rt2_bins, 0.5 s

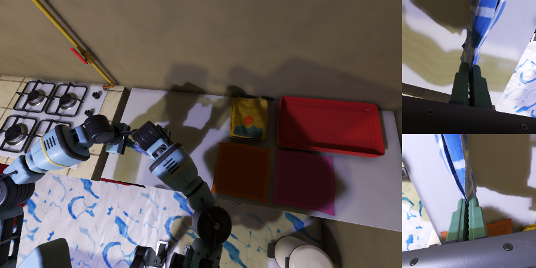R 624 -81 194, 8 0 -100, 100 0 8, 3. L 626 85 193, 7 0 -100, -100 -1 -7, 4. Base. Camera 455 -320 898, 33 16 -93, 16 -98 -11

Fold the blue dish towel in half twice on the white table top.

0 128 128 128 128 128 128 247 128 128 128 128 128 128 246 128 128 128
